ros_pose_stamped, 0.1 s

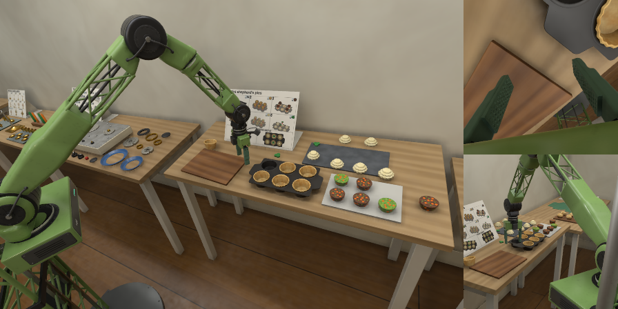R 903 -44 82, -7 -1 -100, -16 -99 2, 84. Base. Camera 463 -936 822, 32 75 -58, 84 -50 -18
pose: {position: {x: 0.9030, y: -0.0438, z: 0.0822}, orientation: {x: 0.996, y: -0.082, z: -0.035, w: 0.009}}
gripper: {position: 0.0840}
base: {forward: 0.0000, left: 0.0000, turn_left: 0.000}

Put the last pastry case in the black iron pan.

pose: {position: {x: 0.8987, y: 0.0096, z: 0.0847}, orientation: {x: 0.998, y: -0.034, z: -0.048, w: 0.010}}
gripper: {position: 0.0835}
base: {forward: 0.0000, left: 0.0001, turn_left: 0.000}
